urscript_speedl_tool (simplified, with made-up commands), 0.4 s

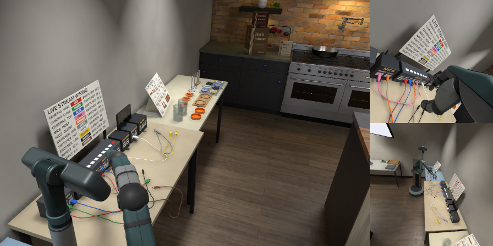R -332 911 1215, -4 93 38, -43 -36 83, 17, tips 15 24 124, 15 69 125, 6 43 74. Base. Camera 2043, 2 48 88, 100 -3 0

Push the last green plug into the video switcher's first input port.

speedl(in_tool([-0.001, -0.001, 0.000, 0.00, 0.00, 0.00]), a=5)
rq_move(211)
set_thumb([0.000, 0.000, 0.000])
set_index([0.000, 0.000, 0.000])
set_middle([0.000, 0.000, 0.000])
set_base([0.187, -0.014, -0.385])
